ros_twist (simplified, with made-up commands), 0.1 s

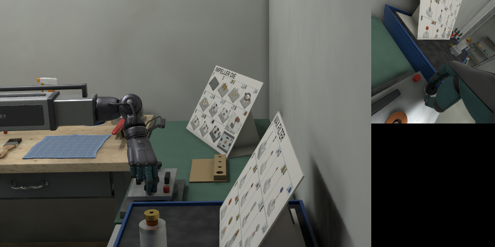R 519 -413 989, 0 0 -100, -27 -96 0, 31, tips 15 24 122, 23 70 123, 6 71 123, -9 31 78, -19 32 71. Base. Camera -135 -1651 1573, 51 81 -28, 84 -54 -4

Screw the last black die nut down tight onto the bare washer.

twist: {linear: {x: -0.001, y: 0.002, z: -0.007}, angular: {x: 0.00, y: 0.02, z: 1.85}}
gripper: {position: 0.031}
thumb: {thumb_x: 0.000, thumb_y: 0.000, thumb_z: 0.000}
index: {index_x: 0.000, index_y: 0.000, index_z: 0.000}
middle: {middle_x: 0.000, middle_y: 0.000, middle_z: 0.000}
ring: {ring_x: 0.000, ring_y: 0.000, ring_z: 0.000}
little: {little_x: 0.000, little_y: 0.000, little_z: 0.000}
cmd_vel: {linear: {x: 0.000, y: 0.000}, angular: {z: 0.00}}
